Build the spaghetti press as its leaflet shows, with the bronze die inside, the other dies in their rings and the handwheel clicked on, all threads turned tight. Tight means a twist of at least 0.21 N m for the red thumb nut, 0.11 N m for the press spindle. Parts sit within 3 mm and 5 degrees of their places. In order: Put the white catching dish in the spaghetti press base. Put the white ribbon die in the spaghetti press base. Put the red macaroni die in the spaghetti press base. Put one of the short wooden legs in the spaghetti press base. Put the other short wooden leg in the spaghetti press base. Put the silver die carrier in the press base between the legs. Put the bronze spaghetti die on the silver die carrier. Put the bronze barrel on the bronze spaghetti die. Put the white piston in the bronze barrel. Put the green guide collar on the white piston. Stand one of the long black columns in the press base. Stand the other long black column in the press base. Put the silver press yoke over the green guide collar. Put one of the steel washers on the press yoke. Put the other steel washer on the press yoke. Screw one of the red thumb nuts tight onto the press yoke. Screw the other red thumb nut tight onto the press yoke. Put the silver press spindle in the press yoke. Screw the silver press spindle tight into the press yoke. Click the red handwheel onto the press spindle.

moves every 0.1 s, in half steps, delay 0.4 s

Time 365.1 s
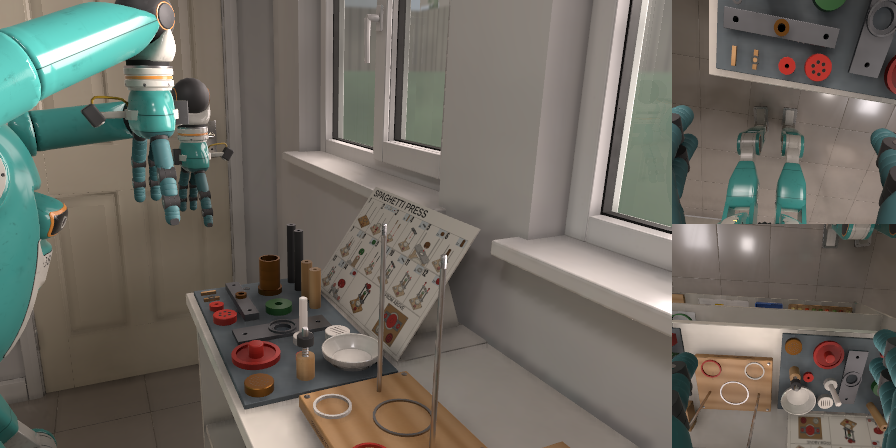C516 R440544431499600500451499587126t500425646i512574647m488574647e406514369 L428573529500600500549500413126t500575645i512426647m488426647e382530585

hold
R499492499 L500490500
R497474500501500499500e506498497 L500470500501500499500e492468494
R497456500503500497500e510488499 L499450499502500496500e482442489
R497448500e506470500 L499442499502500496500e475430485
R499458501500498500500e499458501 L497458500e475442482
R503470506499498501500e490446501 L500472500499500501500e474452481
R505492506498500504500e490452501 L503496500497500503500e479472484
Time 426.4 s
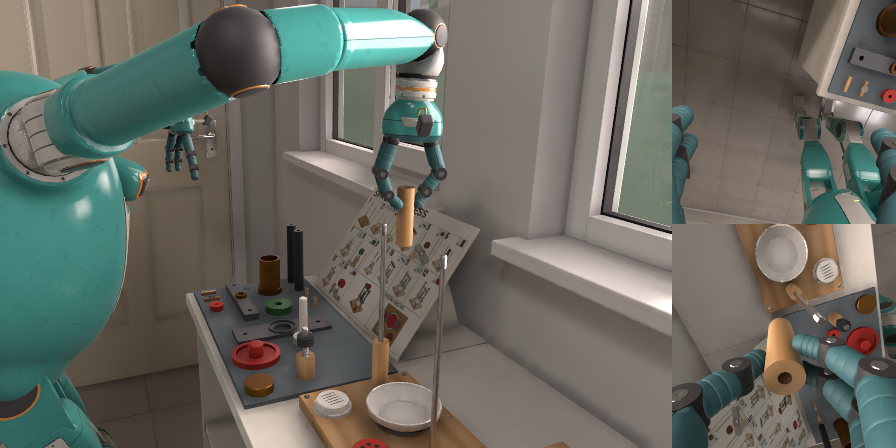C516 R528544443495600500401495489017t500480645i512514646m488514647e472497403 L405561586500600501556500417126t500575645i512426647m488426647e340512620

R506466415
R502476438
R500484459
R501490472
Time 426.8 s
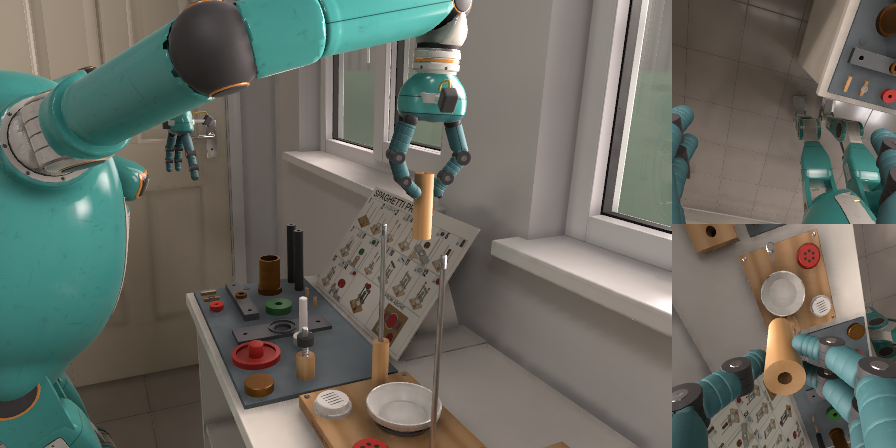C516 R529537424495600500401495489017t500480645i512514646m488514647e467497396 L405561586500600501556500417126t500575645i512426647m488426647e340512620

R502492479
R500496489
R500498497
hold
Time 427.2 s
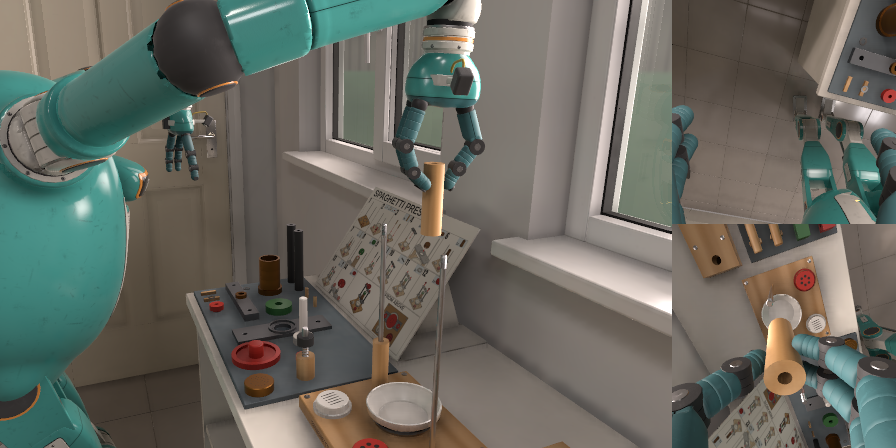C516 R530533413495600500401495489017t500480645i512514646m488514647e465497393 L405561586500600501556501417126t500575645i512426647m488426647e340512620

hold
R512508489
R521518481503500500500
R518524484
R507522493503500500500
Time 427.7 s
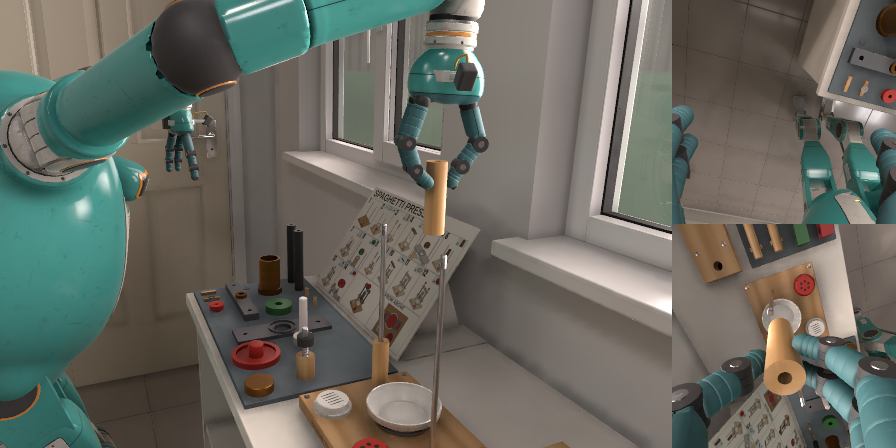C516 R530532412495600499401495489017t500480645i512514646m488514647e465497393 L405561586500600501556501417126t500575645i512426647m488426647e340512620

R501518499
R500516500
R500516500
R500514500
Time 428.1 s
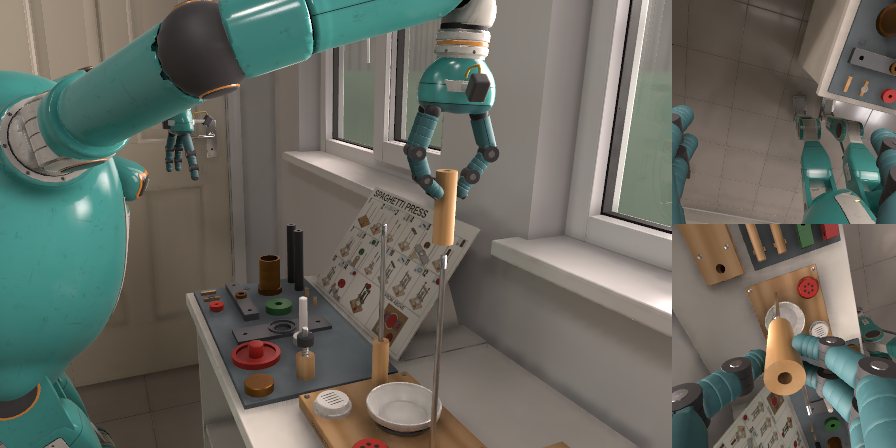C516 R533536409495600501401495489017t500480645i512514646m488514647e466498394 L405561586500600501556501417126t500575645i512426647m488426647e340512620

R500508500
hold
hold
R497504500
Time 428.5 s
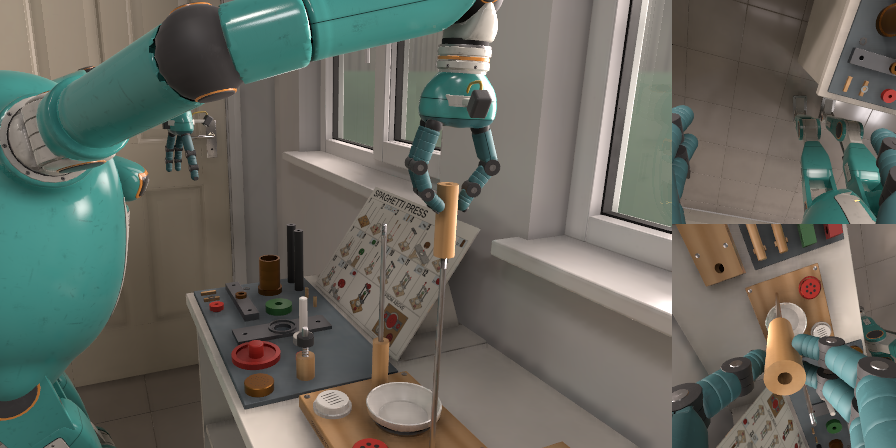C516 R533540409495600501401495489017t500480645i512514646m488514647e466498393 L405561586500600501556501417126t500575645i512426647m488426647e340512620

R496510498
R496514498
R497514500
R500512500
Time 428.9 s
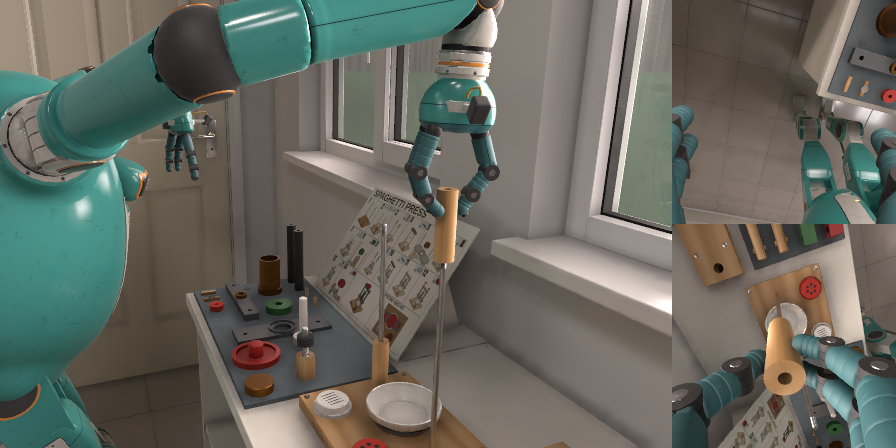C516 R533540409495600501401495489017t500480645i512514646m488514647e465499393 L405561586500600501556501417126t500575645i512426647m488426647e340512620

R500510500
R500508500
R503508500
hold
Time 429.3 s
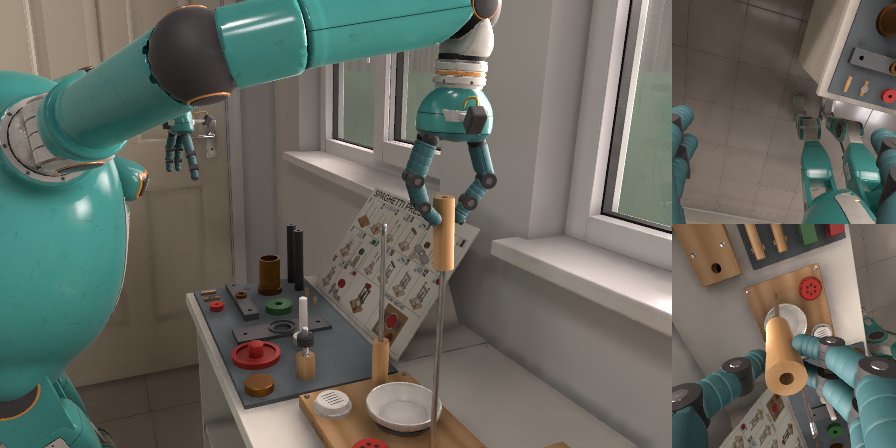C516 R532543409495600501401495489017t500480645i512514646m488514647e464499392 L405561586500600501556501417126t500575645i512426647m488426647e340512620

hold
hold
R499522499508500500500
R500546497517500503500
